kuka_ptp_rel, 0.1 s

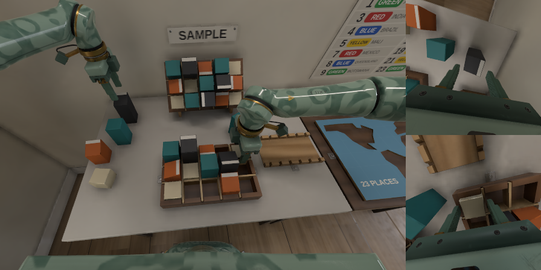R joints 95 34 -105 112 -129 89 -41, 435 -126 56, 0 0 -100, -100 -8 0, 62. L joints 102 37 -97 65 -119 103 -88, 621 299 156, 0 0 -100, 99 12 0, 61. Torso joints 264. Base. Camera 170 0 527, 57 0 -82, -1 -100 0

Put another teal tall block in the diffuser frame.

R: PTP_REL {A1 2.24, A2 0.25, A3 0.77, A4 0.23, A5 2.00, A6 1.42, A7 -2.24}
L: PTP_REL {A1 -0.01, A2 -0.02, A3 0.00, A4 -0.06, A5 0.01, A6 -0.01, A7 -0.03}
